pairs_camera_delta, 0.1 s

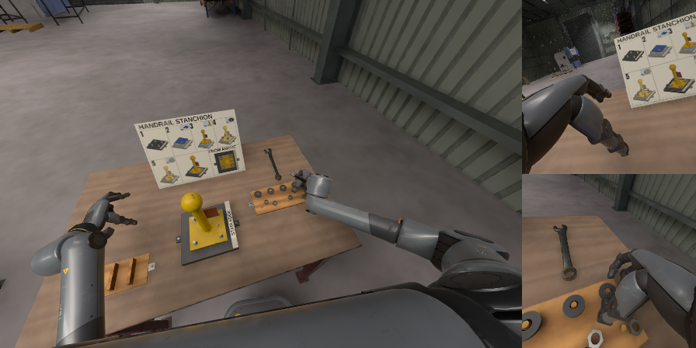R 160 47 809, -39 45 81, 48 -65 59, 21, tips 17 20 108, 26 72 109, 6 44 75, -13 40 67. L -474 124 619, 17 15 97, 49 85 -21, 91, tips 17 8 123, 28 -99 126, 6 -101 124, -13 -40 67. Base. Camera 1525, 0 -64 -77

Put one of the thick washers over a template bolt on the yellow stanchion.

R: position x=+0 y=+5 z=+4 rotation rx=+0.1 ry=-0.1 rz=+0.1 grip=-14 thumb thumb_x=+0 thumb_y=+10 thumb_z=-1 index index_x=-1 index_y=-11 index_z=+0 middle middle_x=+0 middle_y=+0 middle_z=+0 ring ring_x=+0 ring_y=+1 ring_z=+0 | L: position x=+1 y=+0 z=-1 grip=+1 thumb thumb_x=+0 thumb_y=+0 thumb_z=+0 index index_x=+0 index_y=-2 index_z=+0 middle middle_x=+0 middle_y=+0 middle_z=+0 ring ring_x=+0 ring_y=+0 ring_z=+0 | base forward=+0 left=+0 turn_left=+0.0
